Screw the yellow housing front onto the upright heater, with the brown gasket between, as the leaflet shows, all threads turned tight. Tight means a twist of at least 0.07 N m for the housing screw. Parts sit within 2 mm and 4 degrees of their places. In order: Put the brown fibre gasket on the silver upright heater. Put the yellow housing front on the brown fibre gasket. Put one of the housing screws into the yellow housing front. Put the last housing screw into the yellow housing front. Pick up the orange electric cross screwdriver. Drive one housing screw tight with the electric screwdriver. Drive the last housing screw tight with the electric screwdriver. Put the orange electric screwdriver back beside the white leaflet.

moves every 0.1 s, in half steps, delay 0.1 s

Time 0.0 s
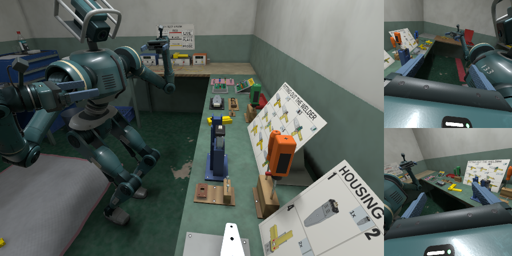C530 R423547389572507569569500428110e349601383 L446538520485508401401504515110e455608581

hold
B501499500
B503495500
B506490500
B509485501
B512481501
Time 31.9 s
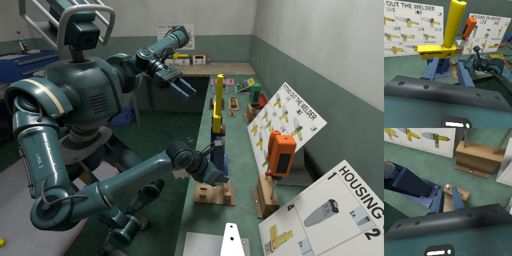C530 R525622370563571532546499411020e422595320 L497562410577550460453500412044e484522500

R508510503498500501500
R504504502
R500500500500500500500
R500500500500500500480
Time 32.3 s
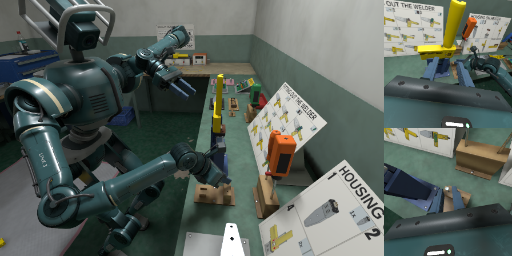C530 R527624370562572531546499411020e424596322 L497562410577550460453500412044e484522500

hold
hold
hold
hold
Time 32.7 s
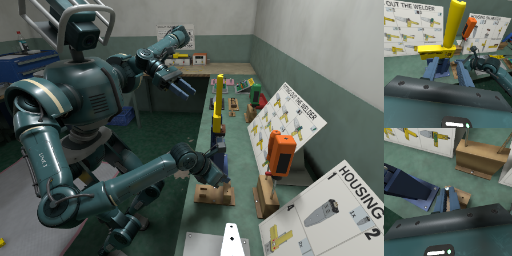C530 R527624370562572531546499411008e424596322 L497562410577550460453500412044e484522500

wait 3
R500478500
R500454500
R500434500
R500428503
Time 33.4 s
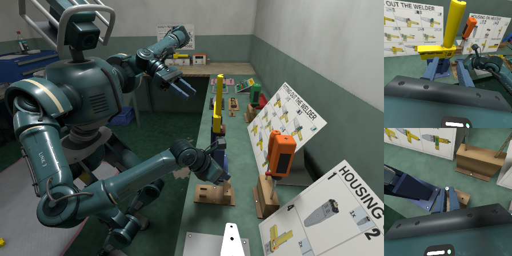C530 R527619370562572531546499411008e425594322 L497562410577550460453500412044e484522500

R497420505500498500500
R492418509500494500500
R483412514501488502500
R476404521501484502500
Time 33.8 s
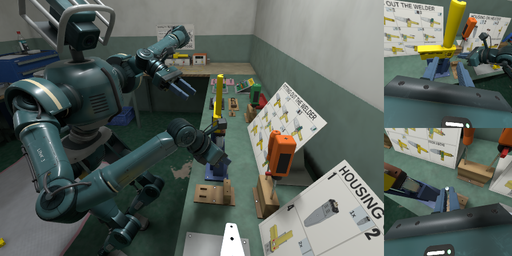C530 R526603371562572532547499412008e428587320 L497562410577550460453500412044e484522500

R473400524500482500500
R474402525500482500500
R477402528500482500500
R481400533498480501500
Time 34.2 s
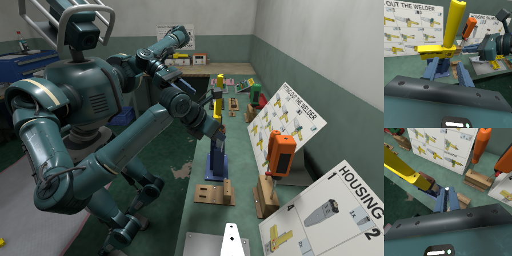C530 R521582376557572540558500418008e432578320 L497562410577550460453500412044e484522500

R486402536498478501500
R493408541501476502500
R499428541503478500500
R504452539502482499500
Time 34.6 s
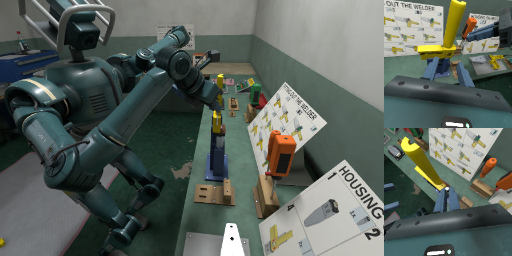C530 R517561384549572548570500429008e439566324 L497562410577550460453500412044e484522500

R506484529500490500500
R507508515
R504516505
R501510502
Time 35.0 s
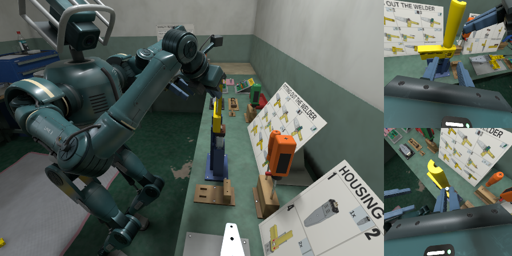C530 R518556390545572553576500435008e444563329 L497562410577550460453500412044e484522500

hold
hold
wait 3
R504504505
R506510510500500497500
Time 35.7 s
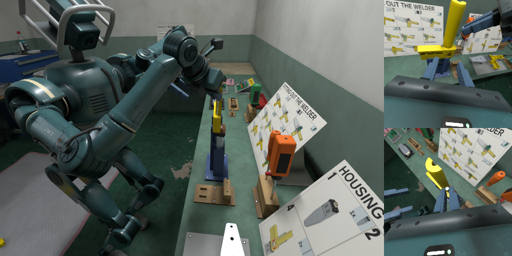C530 R519557390545572553576500435008e444563328 L497562410577550460453500412044e484522500

R505514509
R501512504
R500510500
R500508500
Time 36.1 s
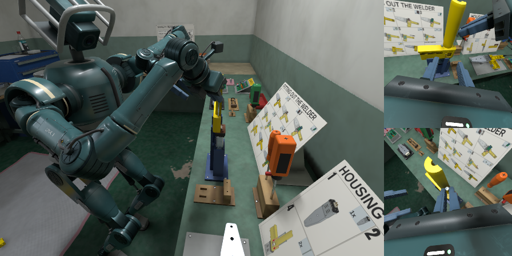C530 R519560391546572553576499435008e444565329 L497562410577550460453500412044e484522500

R502506499
hold
R500502500
hold
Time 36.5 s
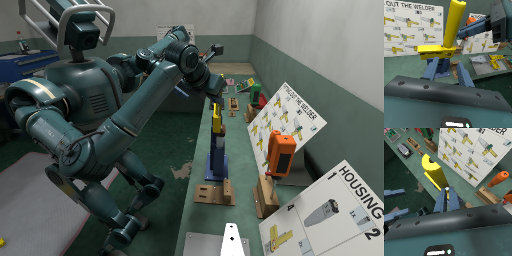C530 R520561391546572553576500435008e443566329 L497562410577550460453500412044e484522500

hold
hold
R500514500
R500530500
R500538500
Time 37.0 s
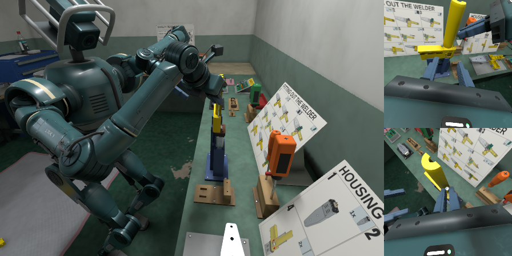C530 R519562391546572553576499435008e443566328 L497562410577550460453500412044e484522500

R500538500
R500536500
R500534500
R500520500
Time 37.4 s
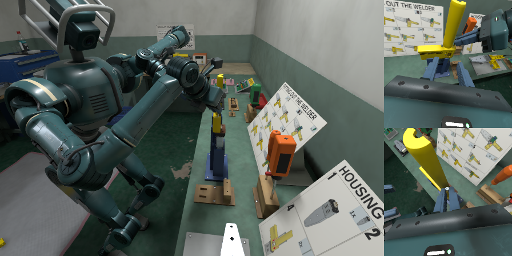C530 R519570391546572553576499435008e441571327 L497562410577550460453500412044e484522500

hold
R500500500
hold
R500500500500500500510
R500500500500500500508
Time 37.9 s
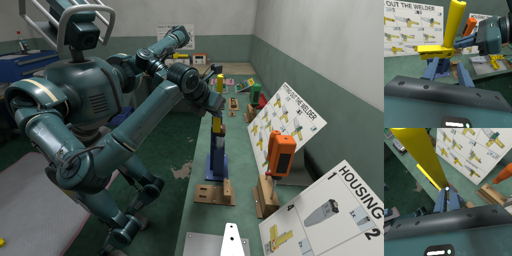C530 R520573391546572553576499435008e441573327 L497562410577550460453500412044e484522500

hold
hold
R497498497
R490484488
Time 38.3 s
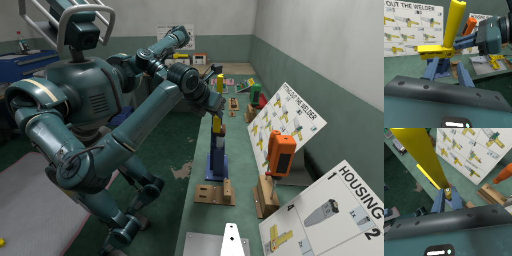C530 R519573391546572553576499435016e441573327 L497562410577550460453500412044e484522500

R482470476500500500503
R484462463500504500500
R492462457500512503507
R509474452500524503500
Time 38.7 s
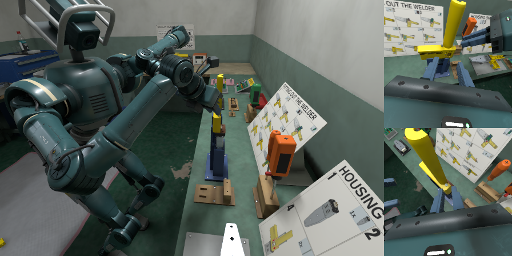C530 R517566385547572551574500433023e439570324 L497562410577550460453500412044e484522500

R524484455500532503507
R534494454500538503500
R537494452498538504508
R539496450498538504500
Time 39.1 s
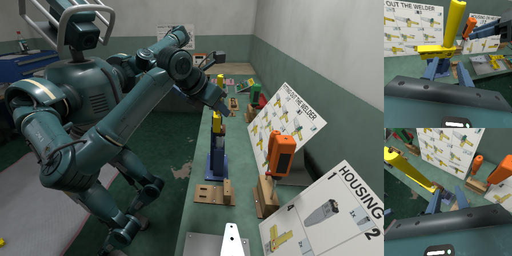C530 R522563375556573539556501417037e438566322 L497562410577550460453500412044e484522500

R537496452500538503507
R537498452500540503500
R537496452498540501508
R536496453498538501500
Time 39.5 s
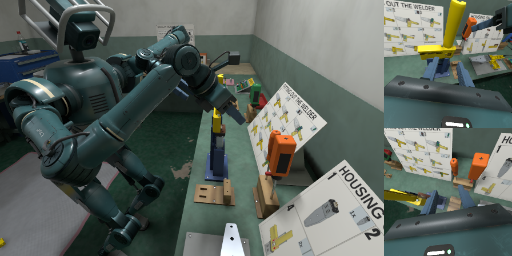C530 R530562365563575521530502405053e439563323 L497562410577550460453500412044e484522500

R533496453498538504507
R533498456498538504500
R531500460500538503504
R532506461498532501500
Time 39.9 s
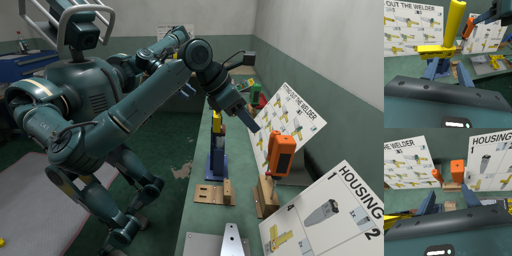C530 R537562355564576502502501400067e442558327 L497562410577550460453500412044e484522500

R534510465498524501500
R533518477500514500500
R529524488
R522522494
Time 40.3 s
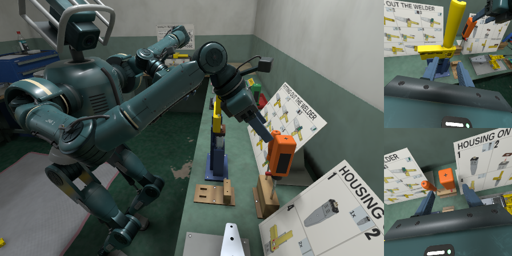C530 R544565349563577492487501401068e445556331 L497562410577550460453500412044e484522500

R511514498
R506508500
R503504500
R502502499
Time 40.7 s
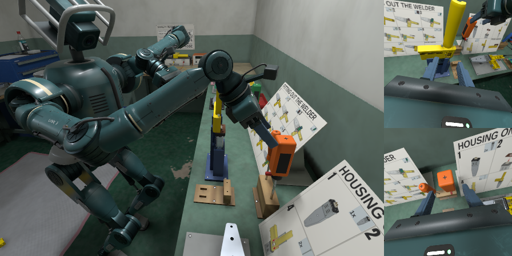C530 R547568348564577492487501401068e447557332 L497562410577550460453500412044e484522500

hold
hold
R513514499500500500497
R526530499498500501494
R540548497497500500500
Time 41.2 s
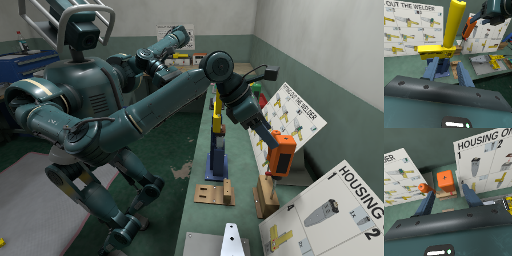C530 R548568348564577492487501401066e447558333 L497562410577550460453500412044e484522500

R544554496497502500497
R541552496
R534540497499500498500
R527532498
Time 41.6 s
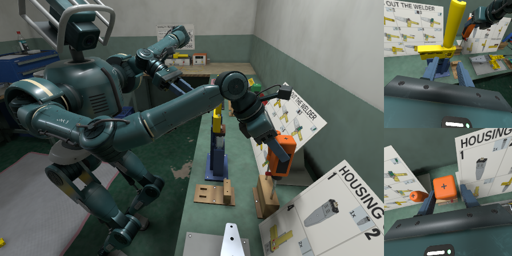C530 R556579347563577490486499401059e451560340 L497562410577550460453500412044e484522500

R523526496
R514516498
R504506499500500500497
hold
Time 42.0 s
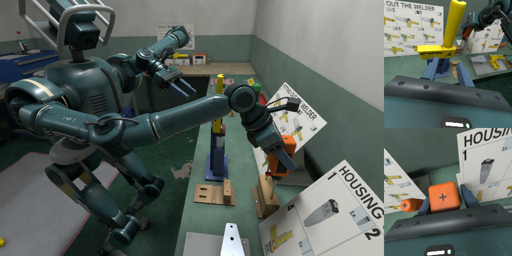C530 R561585347563577490486499401059e453561344 L497562410577550460453500412044e484522500

R500500500500500500474
R500500500
hold
hold
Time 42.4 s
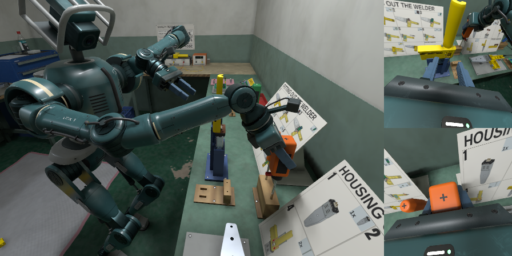C530 R561585347563577490486499401042e453561344 L497562410577550460453500412044e484522500

hold
hold
R500478500
R498456501
R497430503
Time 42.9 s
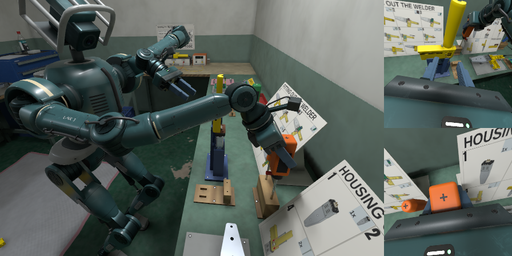C530 R561583347563577490486499401042e453560344 L497562410577550460453500412044e484522500

R497418503
R498412501
R495414504
R485416510499496498500
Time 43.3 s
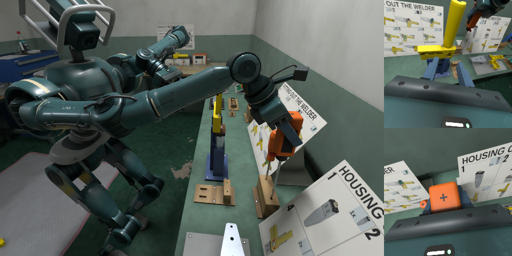C530 R561566347563577490486499401042e455550349 L497562410577550460453500412044e484522500

R473416521499492498500
R460416527500488500500
R449418533501486502500e484482479
R446418536500484500500e486482481
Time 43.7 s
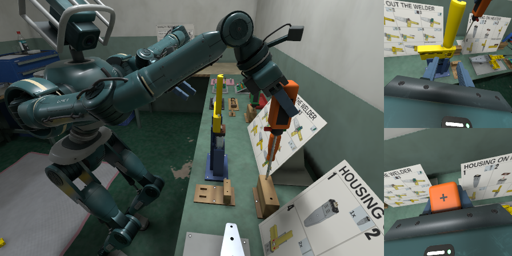C530 R554548352564577494493498400042e453541348 L497562410577550460453500412044e484522500

R446420536502484499500e486474483
R448420537503484500500
R448420537501484502500
R447422543500484500500
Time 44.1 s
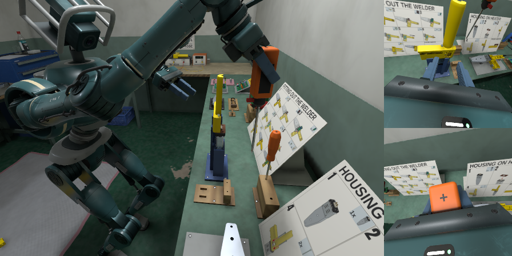C530 R543532359564577502504500400042e450536345 L497562410577550460453500412044e484523500

R447426549500482500500
R446434557500482500500
R449444566500482500500
R452460579500484500500
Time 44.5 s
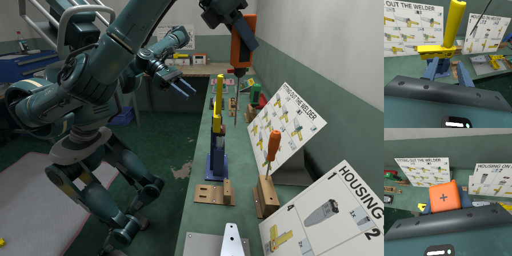C530 R532517370563577511517499401042e447529346 L497562410577550460453500412044e484522500

R459478586501484502500
R466496583500486500500
R475508569500488500500
R487516540
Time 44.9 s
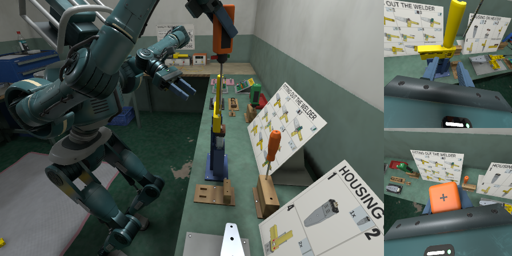C530 R524513388562576517528499404042e448526349 L497562410577550460453500412044e484522500

R498516513
R501512502
R502506499
R500500500500498500500
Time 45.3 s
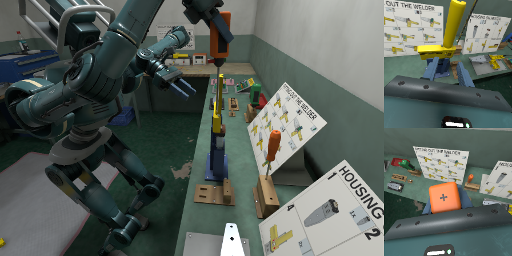C530 R523516391561577519529500404042e449529349 L497562410577550460453500412044e484522500

R499498498
hold
hold
hold
R504502505
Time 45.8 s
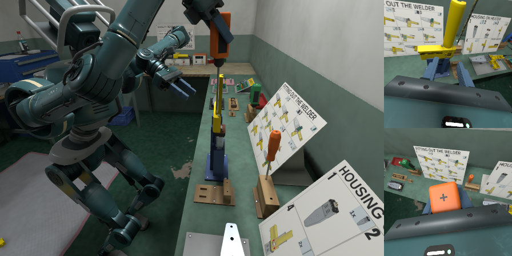C530 R523516391561577519530500405042e449529349 L497562410577550460453500412044e484522500

R509506511
R508508512498502501500
R505508509
R501508504
